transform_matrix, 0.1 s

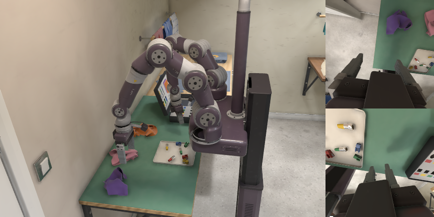R 271 -316 127, -17 -4 -99, 43 -90 -3, 30. L 391 268 291, 0 0 -100, 0 -100 0, 94. Base. Camera -45 1204 1040, 24 -85 -47, -97 -24 -6
right matrix: 0.887 0.432 -0.166 0.271 0.431 -0.901 -0.043 -0.316 -0.168 -0.033 -0.985 0.127; gripper: 0.030
left matrix: 1.000 0.000 -0.002 0.391 0.000 -1.000 0.001 0.268 -0.002 -0.001 -1.000 0.291; gripper: 0.094
base: 0.000 0.000 0.000

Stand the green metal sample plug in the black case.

right matrix: 0.799 0.559 -0.220 0.266 0.549 -0.828 -0.111 -0.297 -0.244 -0.032 -0.969 0.126
left matrix: 1.000 0.000 -0.001 0.391 0.000 -1.000 -0.001 0.268 -0.001 0.001 -1.000 0.291
